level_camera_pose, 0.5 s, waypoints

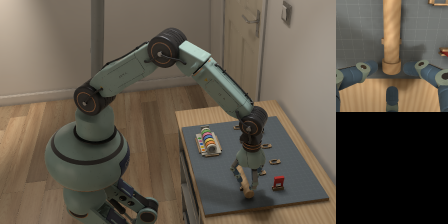R 225 949 992, 0 100 1, 93 0 -38, 39, tips 0 -30 147, 22 13 146, -23 13 146. Base. Camera 1041, -3 55 84, 100 6 0
R556737498500600501593500462039t500500500i500500500m500500500 B500500500

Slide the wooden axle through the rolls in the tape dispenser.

R556740498500600501593500462044i504502501m497502501
